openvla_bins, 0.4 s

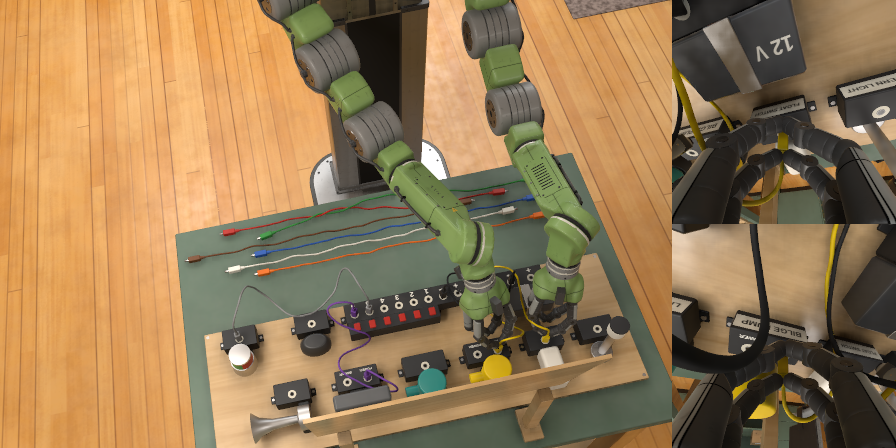R 316 223 1478, 29 75 59, 86 -48 20, 0, tips 18 -3 145, 18 6 146, -18 6 147, -18 -9 147. L 427 200 1480, 2 77 64, 99 10 -14, 0, tips 18 3 145, 18 -6 146, -18 -8 147, -18 7 147. Base. Camera 1496, -8 -49 -87

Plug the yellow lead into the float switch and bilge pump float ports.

128 128 128 128 128 128 13 128 93 148 128 170 159 128 172 160 128 85 159 128 128 128 128 128 128 14 128 163 148 128 85 158 128 85 160 128 172 159 128 128 128
